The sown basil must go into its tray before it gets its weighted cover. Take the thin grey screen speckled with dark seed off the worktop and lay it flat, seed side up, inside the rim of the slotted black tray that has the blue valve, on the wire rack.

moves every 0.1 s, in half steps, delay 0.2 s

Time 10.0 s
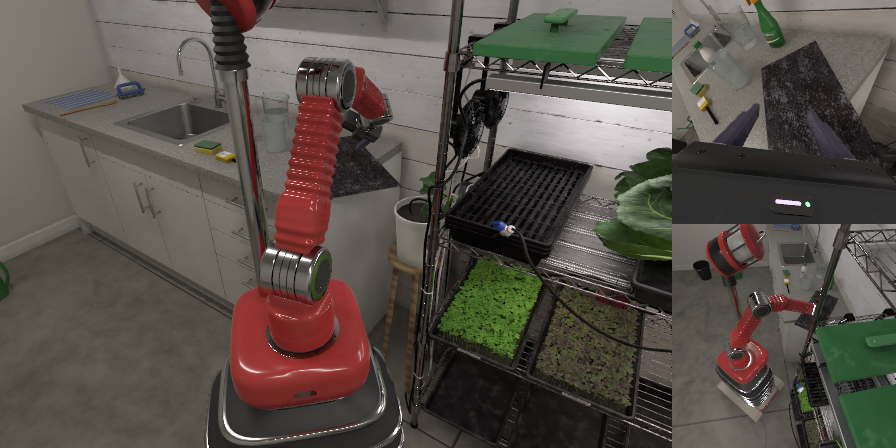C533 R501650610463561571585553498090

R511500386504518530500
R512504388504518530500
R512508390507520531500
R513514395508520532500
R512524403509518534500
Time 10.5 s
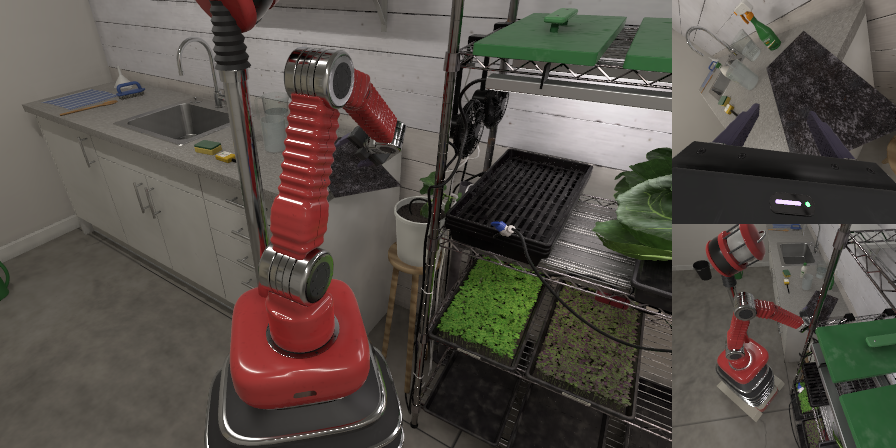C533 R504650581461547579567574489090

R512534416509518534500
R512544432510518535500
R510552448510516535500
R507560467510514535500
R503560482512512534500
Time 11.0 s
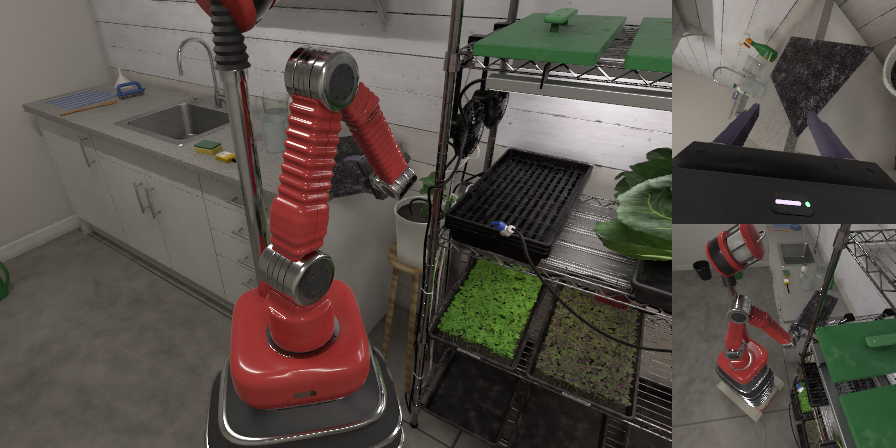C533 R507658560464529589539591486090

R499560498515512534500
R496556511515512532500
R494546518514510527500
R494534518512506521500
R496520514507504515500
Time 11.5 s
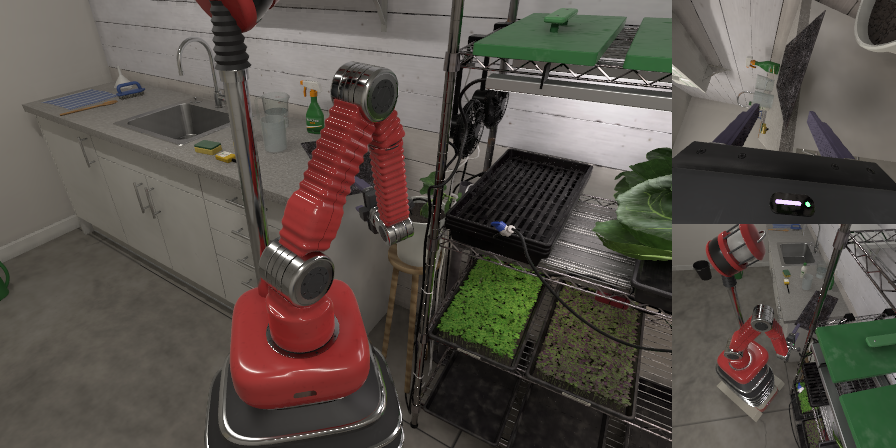C533 R508673558469508595510599495090

R495510509505504509500
R497502505
hold
hold
hold
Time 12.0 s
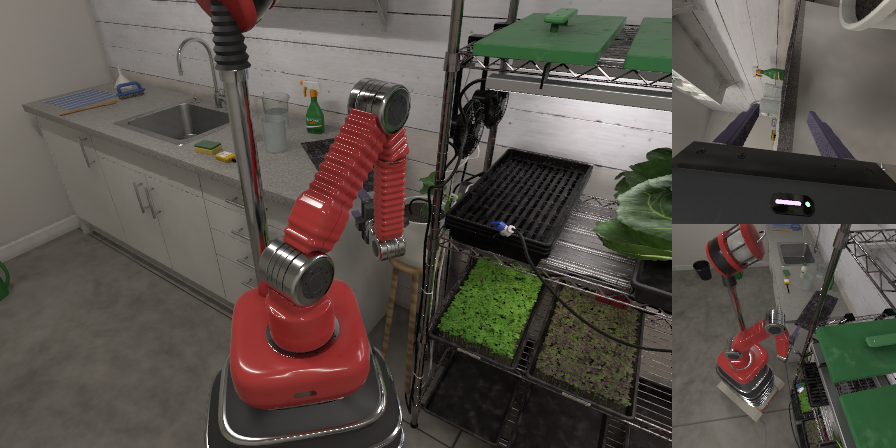C533 R507677561471500596500600500090

R498498507500500500460
R494498518500500500460
R489498537500500500460
R484498551
R482496558
R483496555500500500460
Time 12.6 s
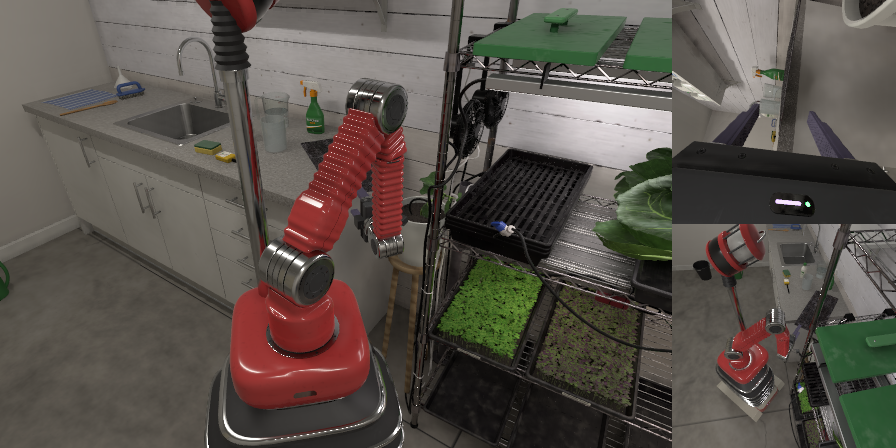C533 R505678566471500596500600500086

R488496543500500500460
R493498526500500500460
R497498512500500500460
R498498504500500500460
R500498500500500500463
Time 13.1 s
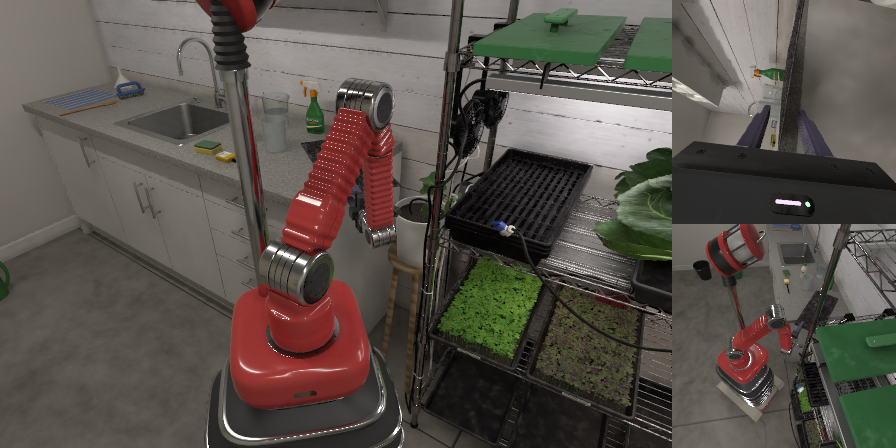C533 R502677577471500596500600500037

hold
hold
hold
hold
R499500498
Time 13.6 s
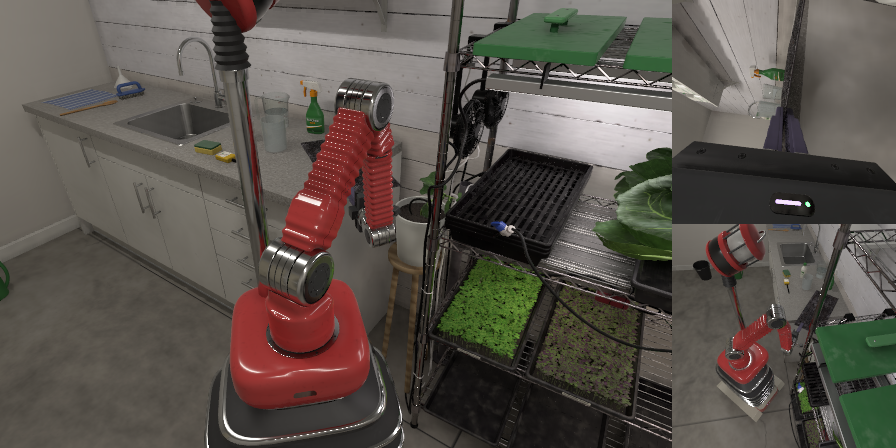C533 R502677577471500596500600500003

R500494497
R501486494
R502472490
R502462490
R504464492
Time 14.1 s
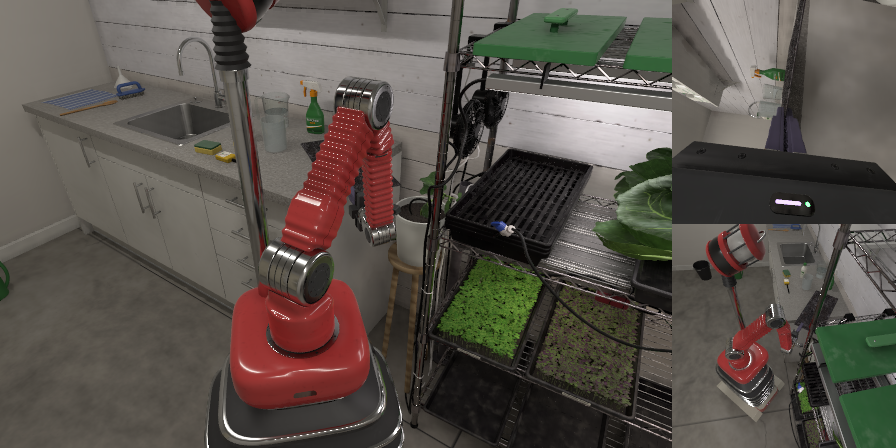C533 R502675576471501596500600499003

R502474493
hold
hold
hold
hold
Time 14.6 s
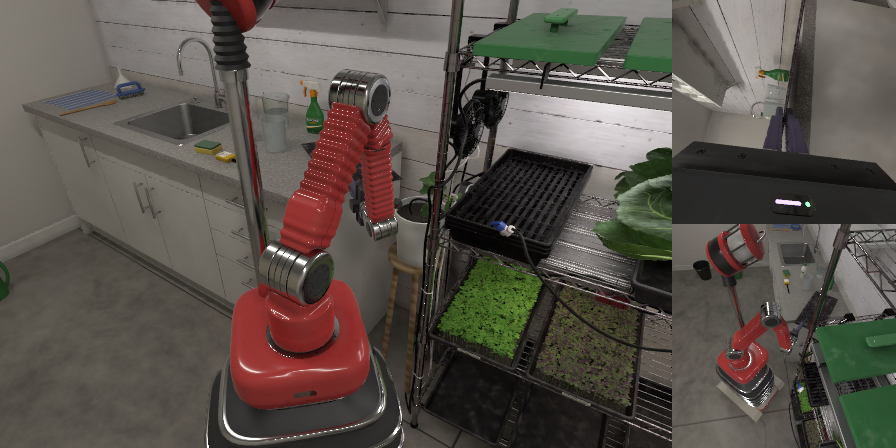C533 R503670574471500596500600500007

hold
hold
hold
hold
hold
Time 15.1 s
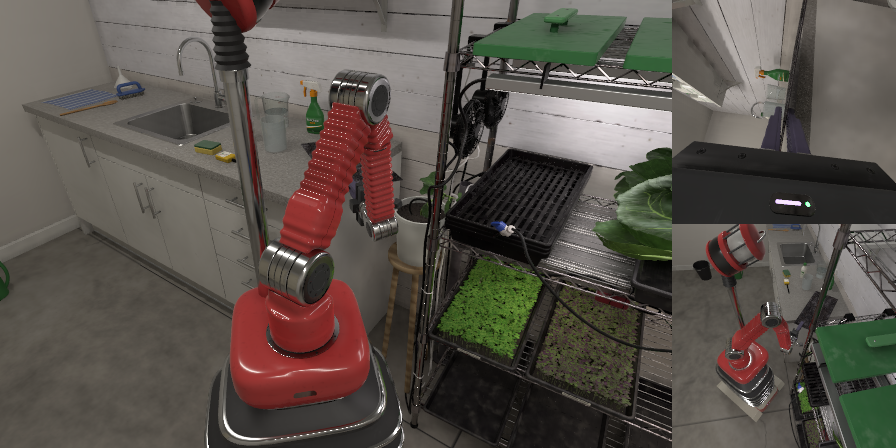C533 R503670574471500596500600500005

hold
hold
hold
R501492489
R503488475503498500500
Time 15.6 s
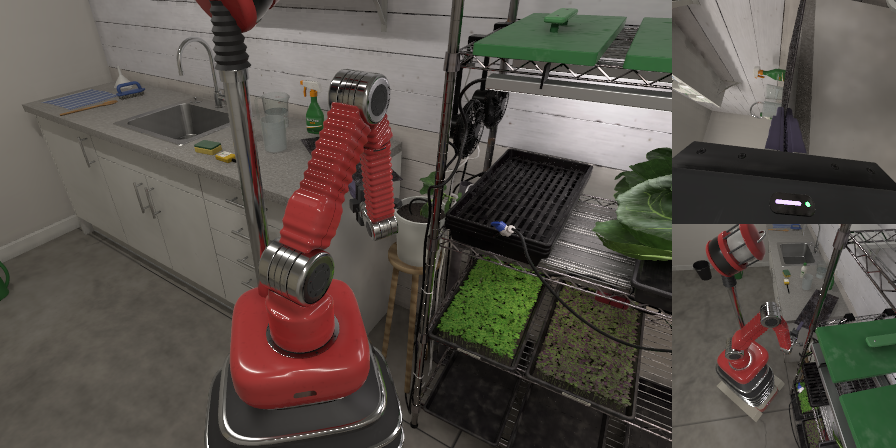C533 R503670574471501596500600499003

R507480451506494501500
R509474428506490501500
R511470404507488499500
R509466393507484499500
R506466385508482501500
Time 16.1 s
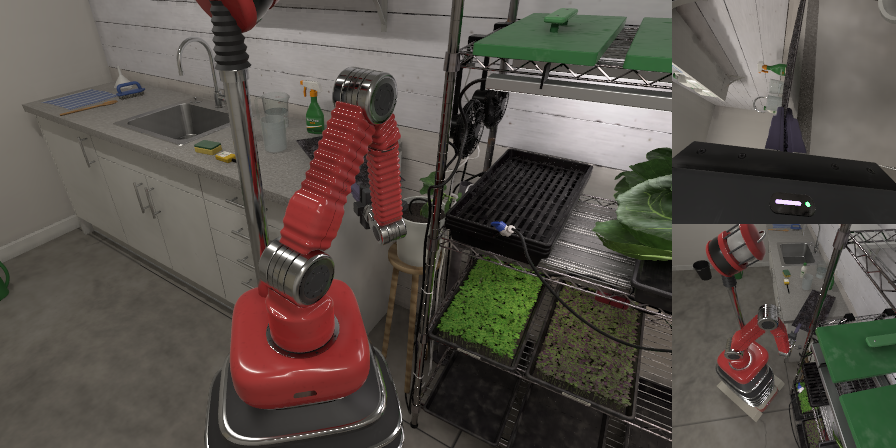C533 R505666560464500593501600500003

R503466382507482499500
R500470382506484501500
R500472382506484501500
R499478380504484502500
R499478380503486500500
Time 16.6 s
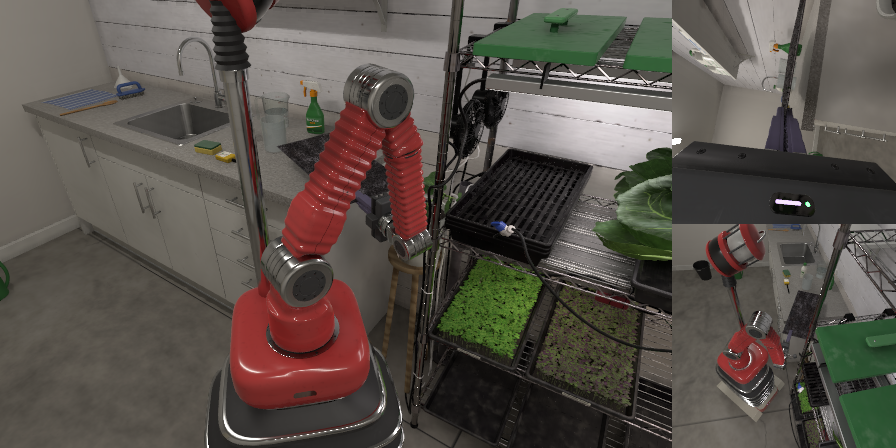C533 R506659530449497586501600504003

R497480382503488500500
R497482382501488502500
R499484380500490503500
R503484379500494503500
R507486381500498503500
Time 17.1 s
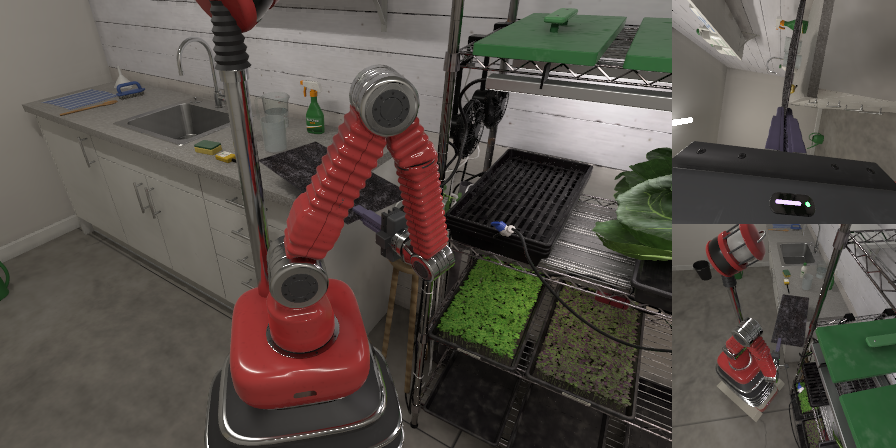C533 R506655500440498580500600502003

R511488383498498504500
R517490384497502503500
R523492384495506504500
R530494387495510504500
R534496388495512504500
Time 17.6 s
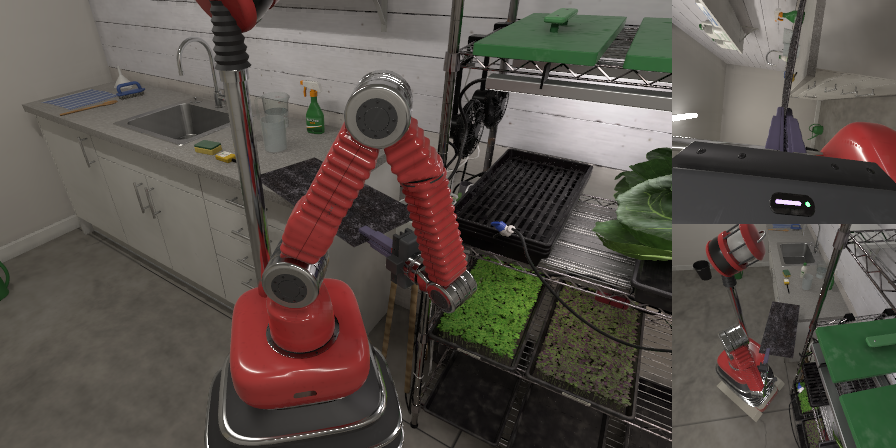C533 R510653470441501581498600498003

R536498389495514504500
R535500387494516505500
R532500387494518505500
R528502388493518503500
R524506386493518503500
